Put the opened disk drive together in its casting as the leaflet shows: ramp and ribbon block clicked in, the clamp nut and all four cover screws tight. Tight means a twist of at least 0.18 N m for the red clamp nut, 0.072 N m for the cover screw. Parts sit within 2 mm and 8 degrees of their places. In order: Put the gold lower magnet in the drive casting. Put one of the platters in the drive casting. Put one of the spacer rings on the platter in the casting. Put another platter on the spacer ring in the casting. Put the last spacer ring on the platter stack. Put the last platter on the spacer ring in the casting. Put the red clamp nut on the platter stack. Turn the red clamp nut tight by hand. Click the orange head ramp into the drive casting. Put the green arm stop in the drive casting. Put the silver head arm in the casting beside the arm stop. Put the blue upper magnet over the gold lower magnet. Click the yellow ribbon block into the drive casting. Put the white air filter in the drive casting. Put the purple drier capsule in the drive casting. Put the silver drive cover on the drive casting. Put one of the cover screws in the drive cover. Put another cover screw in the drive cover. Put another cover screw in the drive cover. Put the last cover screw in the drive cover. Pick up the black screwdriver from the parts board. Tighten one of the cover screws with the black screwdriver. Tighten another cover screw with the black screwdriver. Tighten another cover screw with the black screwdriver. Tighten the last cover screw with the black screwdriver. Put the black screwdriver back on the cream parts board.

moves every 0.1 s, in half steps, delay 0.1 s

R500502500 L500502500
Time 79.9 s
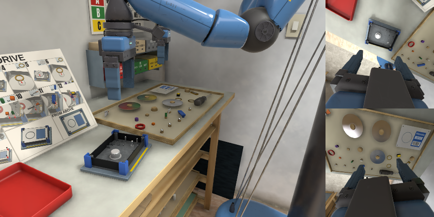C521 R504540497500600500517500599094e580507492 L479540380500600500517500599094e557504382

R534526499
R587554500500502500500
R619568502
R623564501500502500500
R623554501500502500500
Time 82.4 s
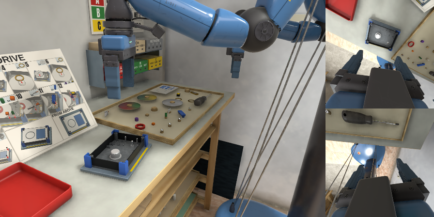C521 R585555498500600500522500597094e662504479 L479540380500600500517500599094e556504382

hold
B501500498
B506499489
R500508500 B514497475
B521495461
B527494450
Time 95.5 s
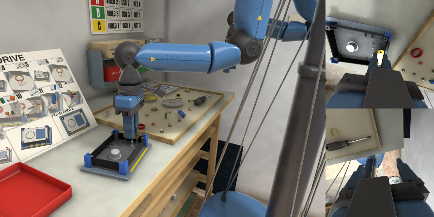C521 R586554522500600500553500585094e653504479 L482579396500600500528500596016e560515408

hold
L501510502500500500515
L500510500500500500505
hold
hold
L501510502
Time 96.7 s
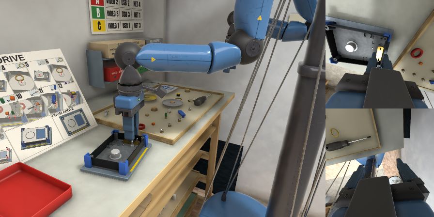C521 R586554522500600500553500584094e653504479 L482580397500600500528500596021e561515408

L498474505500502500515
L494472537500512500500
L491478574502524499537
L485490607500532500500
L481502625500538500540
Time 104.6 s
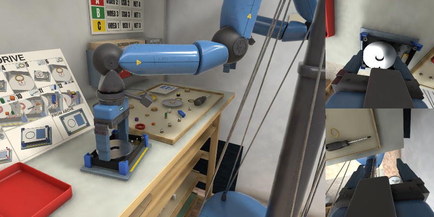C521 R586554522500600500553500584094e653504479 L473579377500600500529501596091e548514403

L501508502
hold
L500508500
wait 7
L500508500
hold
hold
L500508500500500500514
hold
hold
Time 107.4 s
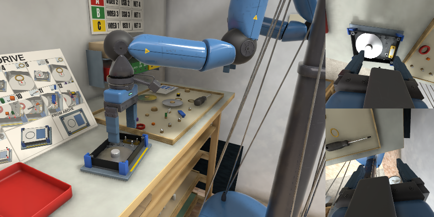C521 R586554522500600500553500584094e652504479 L479572389500600499536501593086e557515407

L561508613502522499495
L561510613502522499500
L561510613503522501495
L561508613503522501500
L561508615502522499495
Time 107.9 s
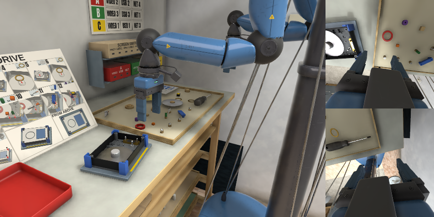C521 R586554522500600500553500585094e653504479 L495572420500600499555501584071e574515407

L561510615502522499500
L560510616502522499497
L559508614502522499500
L559508614502522499500
L561508615504522498500
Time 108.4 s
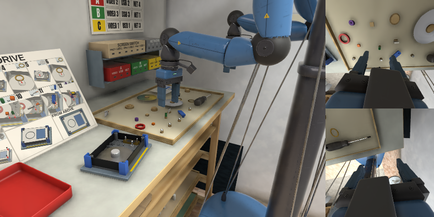C521 R586554522500600500553500585094e652504479 L512572451499600499571501571063e573515400

L561508615504522498500
L562508616502522499500
L560508616502522499500
L558508612501522497500
L556508604501520497500
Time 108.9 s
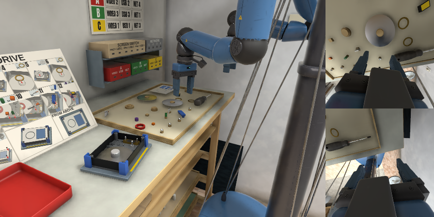C521 R586554522500600500553500584094e653504479 L528572482499600500584501555063e562516410

L547510586502516499500
L533514564502512499500
L518522536502506499500
L507526514
L502520504
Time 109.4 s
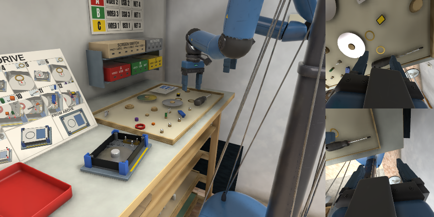C521 R586554522500600500553500585094e653504479 L538574502499600499590501543063e559514425

hold
hold
hold
L500508500
hold
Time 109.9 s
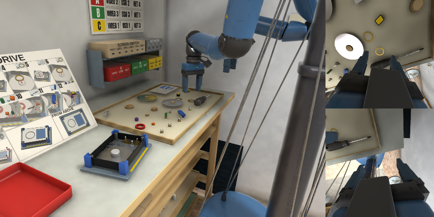C521 R586554522500600500553500584094e652504479 L538575502500600500590500543063e559514425

hold
L501522497500502500484
L503536496500502500480
L503542496
L503542496
L501538497
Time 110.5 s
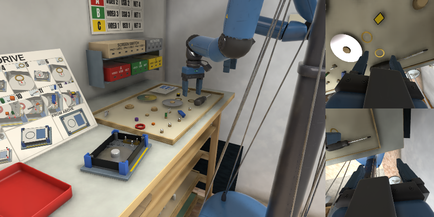C521 R586554522500600500553500584094e653504479 L539581502500600500591500542061e559514425

L502530499
L500526500
L500524500
L500516500
hold
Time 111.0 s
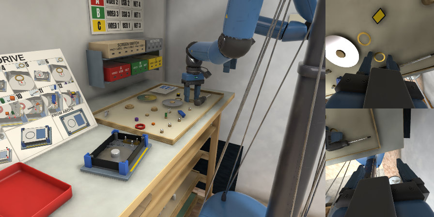C521 R586554522500600500553500585094e653504479 L539587501500600500591500542043e559514425

hold
L500510500500500500479
hold
hold
hold
hold
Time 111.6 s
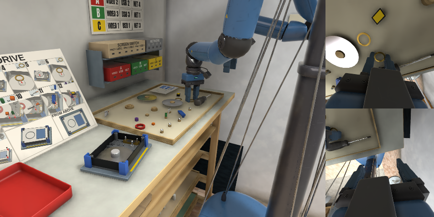C521 R586554522500600500553500584094e653504479 L539587501500600500591500542031e559514425

hold
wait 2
L499494498
L499476498
L498450496
L493438486500496500500
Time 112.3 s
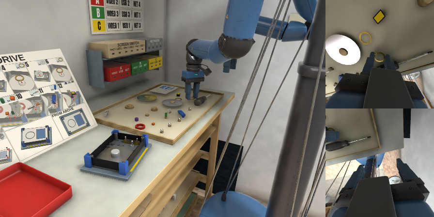C521 R586554522500600500553500585094e653504479 L539582501500600500591500542031e559514424

L475454452499482498500
L456478419499466498500
L443496399500460500500
L440506387498456501500
L438508384498454501500
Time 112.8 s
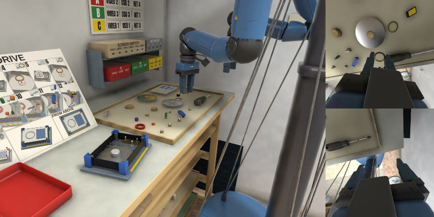C521 R586554522500600500553500585094e652504479 L529572483500600501577499563031e562515412

L436508385498456501500
L437510386498456501500
L439510385498456501500
L438510384498456501500
L437508386496454502500
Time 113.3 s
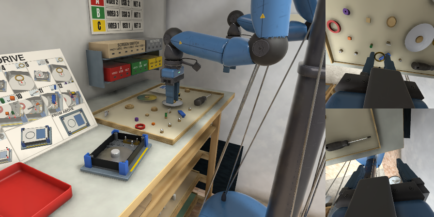C521 R586554522500600500553500584094e652504478 L512572451501600501545498589031e572515400

L436508385496454502500
L436508385498456501500
L438510384498456501500
L438508384496456502500
L438508384496456502500
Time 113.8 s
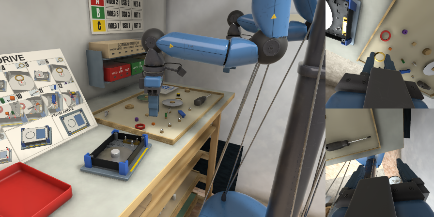C521 R586554522500600500553500584094e653504478 L496572420501600501504499600031e575515406

L436508385498454501500
L436508385498456501500
L437508386497456499500
L446508400497462499500
L454508416498468501500
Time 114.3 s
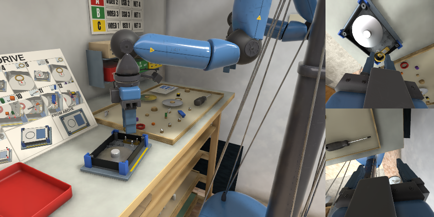C521 R586554522500600500553500584094e653504478 L479572389500600501464499593031e559515408

L469512440498476501500
L480516461498484501500
L489520479498492501500
L495524491
L498526496
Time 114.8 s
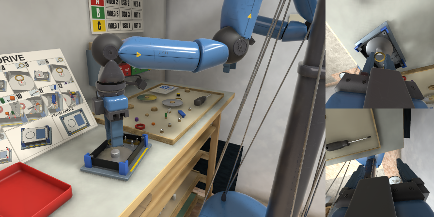C521 R586554522500600500553500585094e652504479 L473574377500600500449500586031e549514404

L499524498
L500518500
hold
hold
hold
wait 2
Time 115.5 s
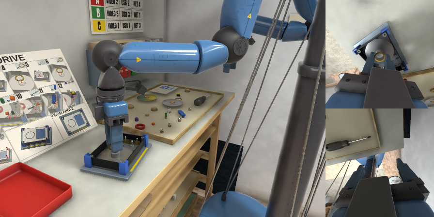C521 R586554522500600500553500585094e653504479 L473577377500600500450500586031e549514403

hold
L500512500500498500500
L503518501
L504520503
L504518503
L501514502
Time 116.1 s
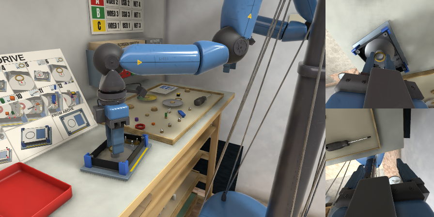C521 R586554522500600500553500585094e653504479 L474579377500600500449500586031e549514404

L500510500
hold
hold
L500510500
L500512500
L500514500
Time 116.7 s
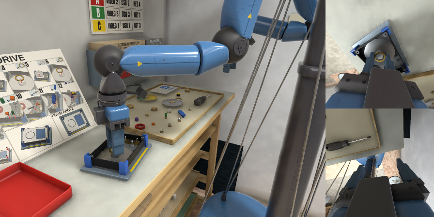C521 R586554522500600500553500585094e653504479 L474580377500600500449500586031e549514404

L500516500
L500518500
L500518500
L500516500
L500516500
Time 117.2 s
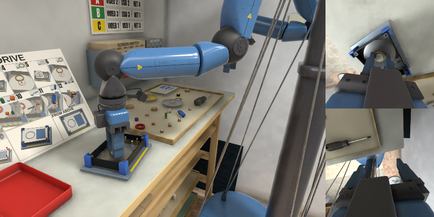C521 R586554522500600500553500585094e653504479 L474583377500600500449500586031e549514404

L500514500
hold
L500508500502500499514
L500508500502500499505
L500508500500500500500
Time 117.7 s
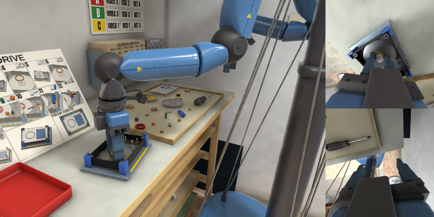C521 R586554522500600500553500584094e653504479 L474584377500600500449500586031e548514403

hold
hold
hold
hold
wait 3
L501492502
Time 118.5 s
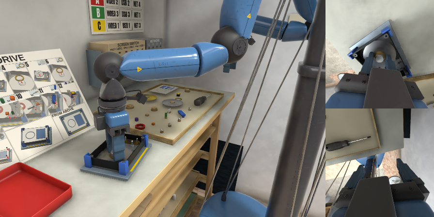C521 R586554522500600500553500585094e653504479 L474584377500600500449500586036e548514403

L502474504500500500503
L504456516500506500500
L505450536500516500514
L509468574500534500500
L511494609500552500517
